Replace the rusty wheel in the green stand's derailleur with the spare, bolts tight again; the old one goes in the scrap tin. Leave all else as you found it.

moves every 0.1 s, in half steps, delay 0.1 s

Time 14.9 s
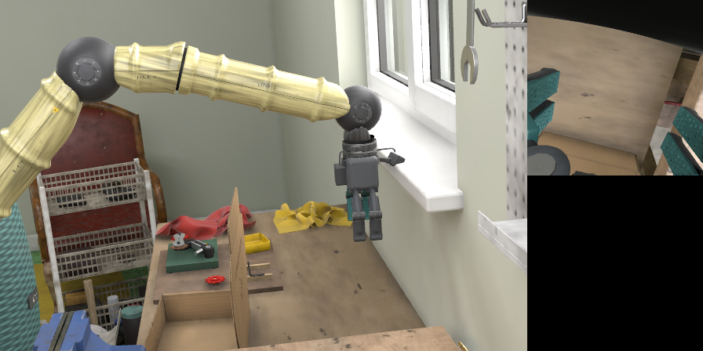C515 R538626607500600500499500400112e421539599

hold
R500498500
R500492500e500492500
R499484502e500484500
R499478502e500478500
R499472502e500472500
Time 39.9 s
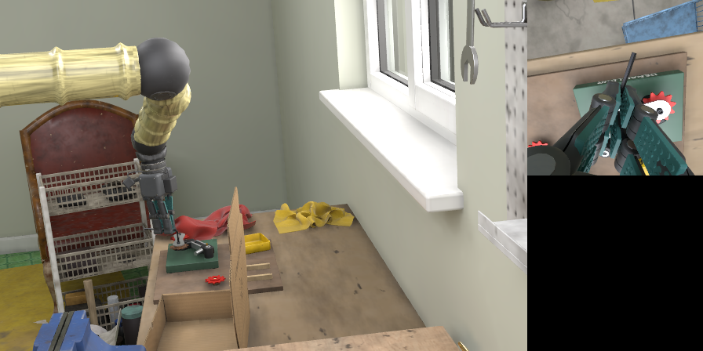C515 R424654727504600501527498596003e448543622

R502500473497414500500e504488480
R506500474497416500500e504492477
R511500478499418502500e505488478
R512500479500418500500e504490477
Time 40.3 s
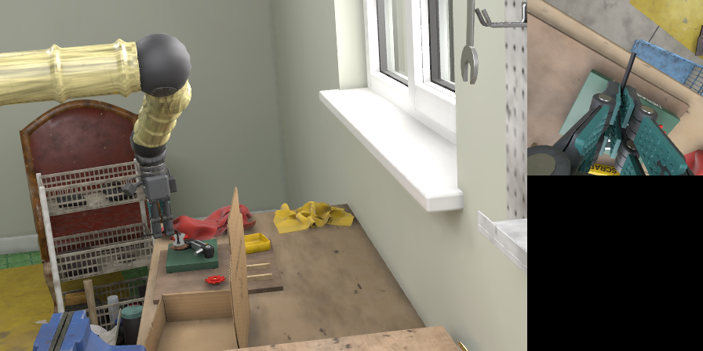C515 R424654721502600503462499593003e449541616

R516500482501420498500e505496478
R519500484498424499500e504496485
R516500490497438500500e504492493
R514498493500454500500e503496497
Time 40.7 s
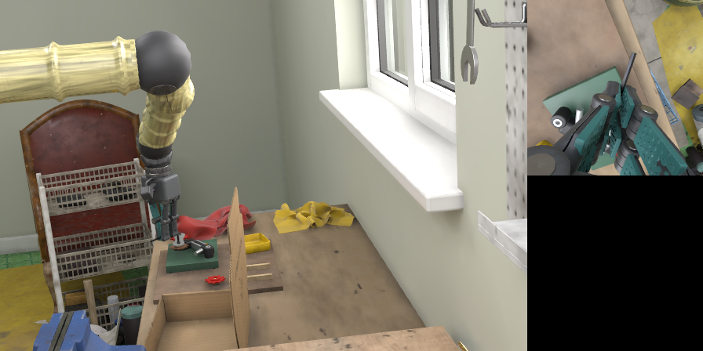C515 R428654717500600504416498554003e450539611

R507494498500476500500
R500488500498498499500
R489490504500534497500
R482494511500564497500e498498514
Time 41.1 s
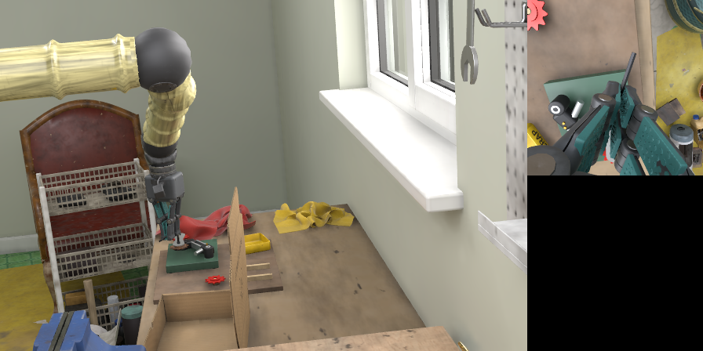C515 R429653716500600503407499536003e450538611

R480498517498578499500e498510521
R482500519500580500500e498512521
R485500521501582498500e499510520
R488500524500584500500e498508521
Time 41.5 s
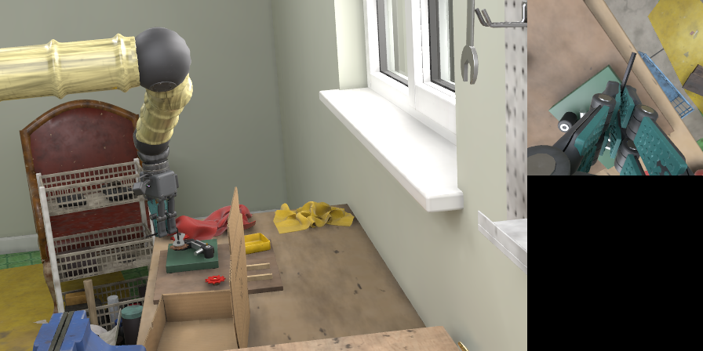C515 R426652719502600502439499579003e450539614

R491500526500584500500e498510527
R495500527501586498500e495508527
R499500526501588498500e495512525
R505498525500590500500e495512525
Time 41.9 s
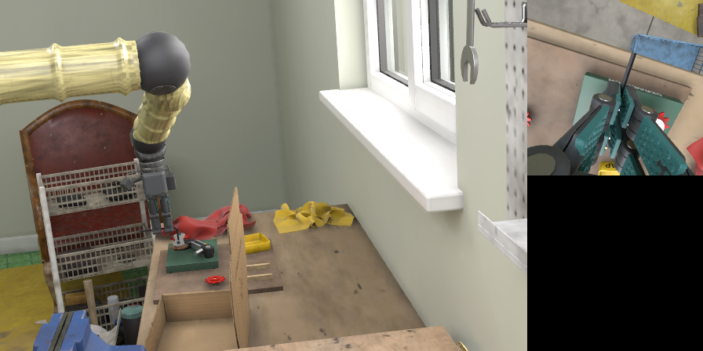C515 R424652725503600501499499600003e449541620

R511500527500594500500e495512525
R515500526501596498500e496514517
R520500522501598498500e496514517
R524500518501600498500e497508513
